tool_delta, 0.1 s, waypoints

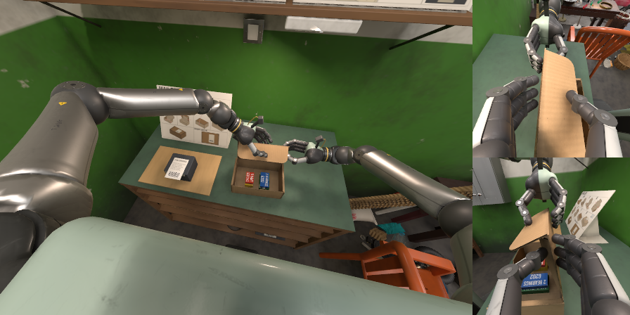R 210 542 414, -98 11 16, 16 -1 99, 9, tips 0 -14 144, 23 10 146, 0 12 146, -23 14 146. L 118 508 411, 75 65 -13, -17 0 -99, 45, tips 0 34 145, 23 -28 146, 0 -29 147, -23 -29 147. Base. Head 11 54. Camera 1531, 0 81 58, 100 0 0

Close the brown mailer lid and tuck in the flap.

R493500466499503497504t500497500i500503500m500502500r500501499 L498499501500501499501t500502500i500500500m500501501r500501500 B500500500 E497500
